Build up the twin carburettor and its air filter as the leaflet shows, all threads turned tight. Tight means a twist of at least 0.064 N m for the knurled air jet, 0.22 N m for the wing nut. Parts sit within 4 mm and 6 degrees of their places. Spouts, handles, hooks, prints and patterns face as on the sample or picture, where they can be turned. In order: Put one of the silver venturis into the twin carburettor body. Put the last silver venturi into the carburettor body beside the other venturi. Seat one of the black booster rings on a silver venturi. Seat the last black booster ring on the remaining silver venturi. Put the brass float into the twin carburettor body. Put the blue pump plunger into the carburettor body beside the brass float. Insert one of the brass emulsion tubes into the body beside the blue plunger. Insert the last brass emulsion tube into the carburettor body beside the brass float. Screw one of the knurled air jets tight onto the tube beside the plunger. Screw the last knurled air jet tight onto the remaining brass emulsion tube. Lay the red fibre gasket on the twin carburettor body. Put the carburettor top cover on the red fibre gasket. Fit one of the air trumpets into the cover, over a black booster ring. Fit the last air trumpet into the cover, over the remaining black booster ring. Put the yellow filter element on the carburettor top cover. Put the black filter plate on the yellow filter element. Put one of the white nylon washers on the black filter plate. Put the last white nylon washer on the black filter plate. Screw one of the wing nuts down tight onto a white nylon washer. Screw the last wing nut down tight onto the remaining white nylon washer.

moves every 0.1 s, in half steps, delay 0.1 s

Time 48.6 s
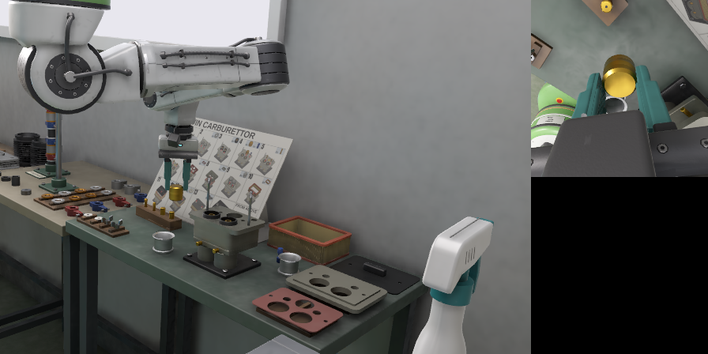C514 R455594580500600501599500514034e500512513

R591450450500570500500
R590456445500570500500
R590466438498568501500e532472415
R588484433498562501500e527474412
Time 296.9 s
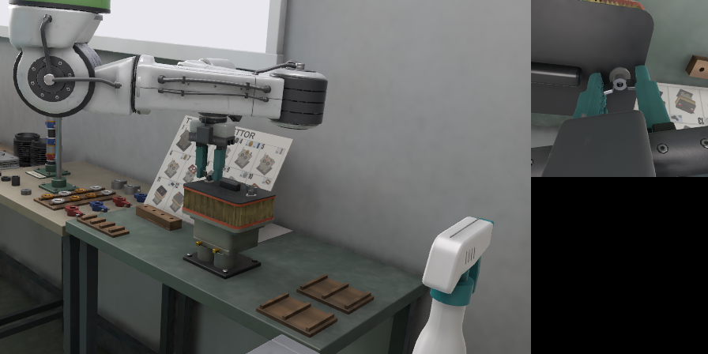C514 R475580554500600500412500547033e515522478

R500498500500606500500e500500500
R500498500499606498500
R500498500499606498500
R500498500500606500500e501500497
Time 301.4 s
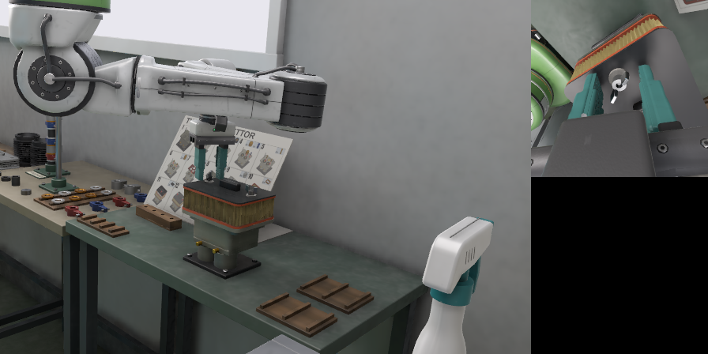C514 R475580554500600500584500554040e515523479

R500498500502390499500e501494496
R500500500502388499500
R500500500500388500500
R500502500500388500500
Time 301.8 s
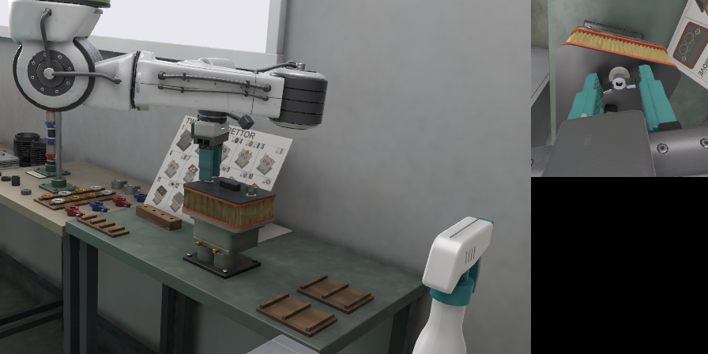C514 R475580554500600500509500600040e515522478

R500498500500390500500
R501498497499390498500e501492502
R500500500500388500500
R500498500500388500500e501494497
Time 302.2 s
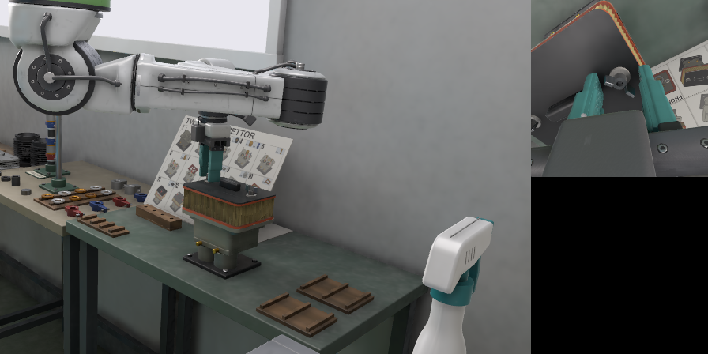C514 R475580554501600500443500582040e515522478

R500496500500414500500
R499500498500456500500
hold
R500500500
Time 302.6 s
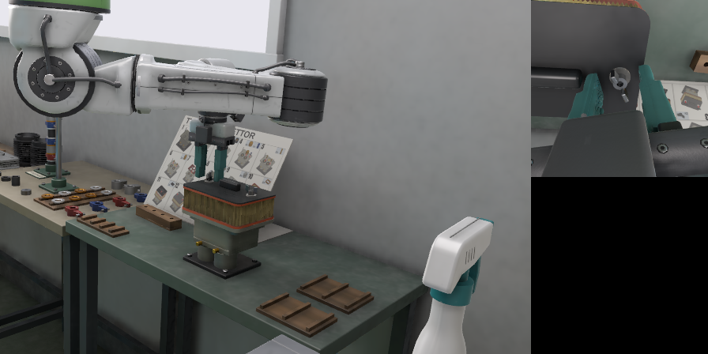C514 R475580554500600500410500544040e515521478

hold
R500500500500500500469
hold
hold
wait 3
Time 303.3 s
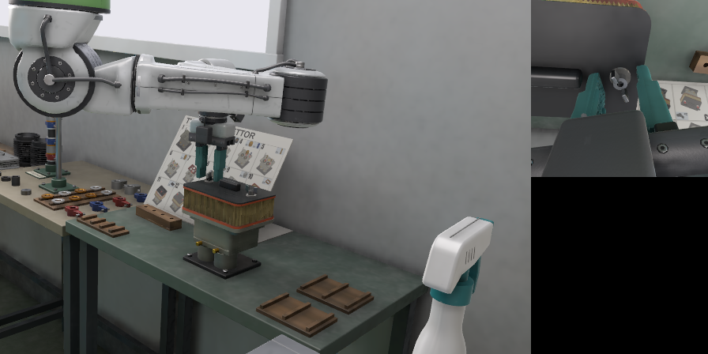C514 R475580554500600500410500544031e515521478

hold
hold
R500498500500508500500
R500498500500546500500
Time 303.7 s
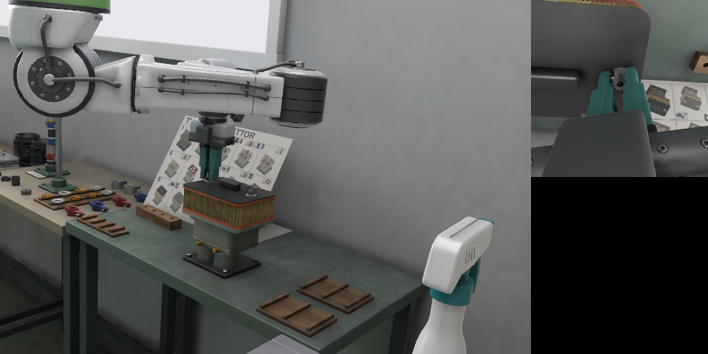C514 R475580554500600500410500544013e515521478

R500498500500586500490e500500500
R500498500500606500500
R500498500500610500500
R500498500500612500500e500502500
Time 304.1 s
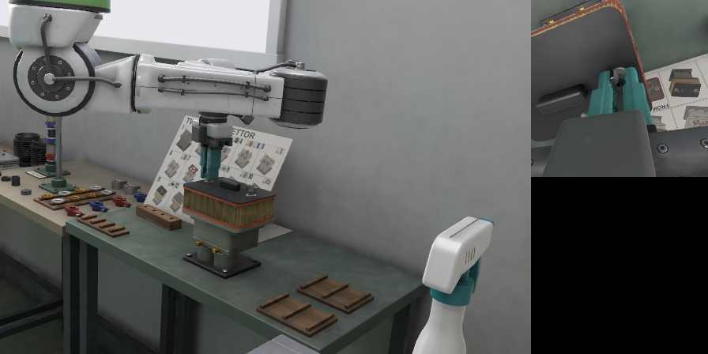C514 R475580554500600500444500583013e515522478

R500498500500612500500
R500498500500612500500e501498497
R500498500500612500500
R500498500500610500500
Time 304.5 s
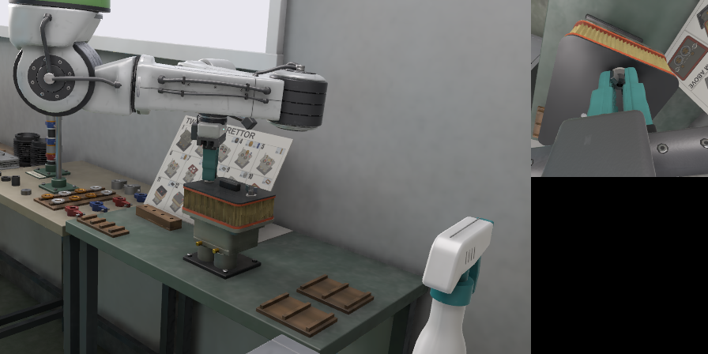C514 R475580554500600500521500598012e515522478

R500498500500610500500e499502503
R500498500500612500500
R500498500500612500500
R500498500500612500500e500502500
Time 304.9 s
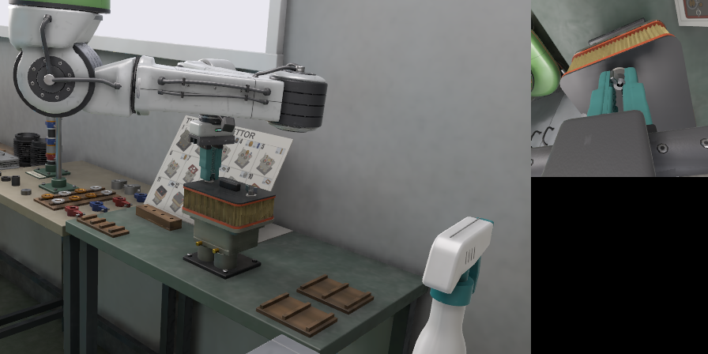C514 R475580554500600500585500552012e515523478

R500498500500612500500
R501498502500612500500e500500500
R501498502500612500500
R501498502500612500500e500502500
